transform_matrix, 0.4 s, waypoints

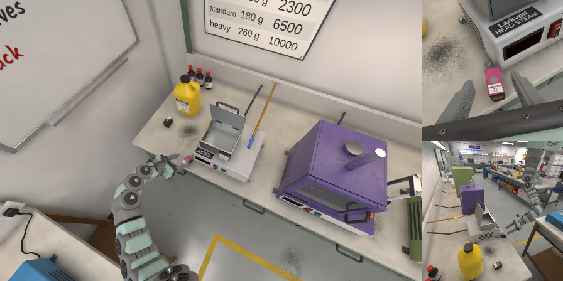R 511 317 92, 69 -24 -68, -32 -95 1, 62. Camera 278 28 945, 42 21 -88, 44 -90 0
matrix: 0.648 -0.317 0.692 0.511 -0.208 -0.948 -0.239 0.317 0.732 0.011 -0.681 0.092; gripper: 0.062

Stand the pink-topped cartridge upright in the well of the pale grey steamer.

matrix: 0.643 -0.320 0.695 0.533 -0.218 -0.947 -0.234 0.310 0.734 -0.001 -0.679 0.056
